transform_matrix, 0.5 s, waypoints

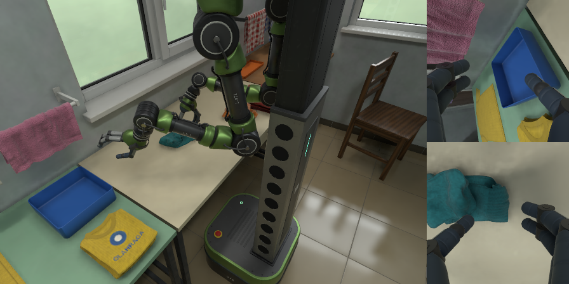R 422 -12 229, 4 5 -100, -28 -96 -6, 61, tips 0 -40 146, 12 38 147, -12 38 146. L 415 435 376, 78 45 -44, -29 -37 -88, 70, tips 0 44 146, 12 -44 147, -12 -43 147. Base. Camera -327 809 979, 46 -63 -62, -82 -57 -3
right matrix: 0.958 -0.284 0.041 0.422 -0.286 -0.957 0.048 -0.012 0.025 -0.057 -0.998 0.229; gripper: 0.061; thumb: 0.000 -0.040 0.146; index: 0.012 0.038 0.147; middle: -0.012 0.038 0.146
left matrix: 0.556 -0.289 0.779 0.415 -0.817 -0.366 0.446 0.435 0.156 -0.884 -0.440 0.376; gripper: 0.070; thumb: 0.000 0.044 0.146; index: 0.012 -0.044 0.147; middle: -0.012 -0.043 0.147
base: 0.000 0.000 0.000

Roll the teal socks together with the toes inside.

right matrix: 0.951 -0.310 0.009 0.418 -0.310 -0.951 0.004 -0.018 0.008 -0.006 -1.000 0.211; thumb: 0.000 -0.039 0.146; index: 0.012 0.037 0.147; middle: -0.012 0.039 0.146
left matrix: 0.555 -0.289 0.780 0.415 -0.817 -0.367 0.446 0.435 0.157 -0.884 -0.440 0.376; thumb: 0.000 0.044 0.145; middle: -0.012 -0.044 0.147
